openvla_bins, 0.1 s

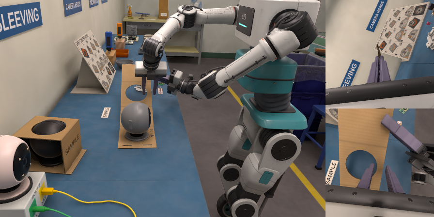R -61 -78 1227, -8 59 80, 99 -1 11, 36. L -72 -176 1311, -91 -38 18, -9 59 80, 2. Base. Camera 517, 4 -91 -40

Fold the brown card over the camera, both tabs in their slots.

128 127 127 128 128 128 72 128 128 128 128 128 128 0 128 128 128
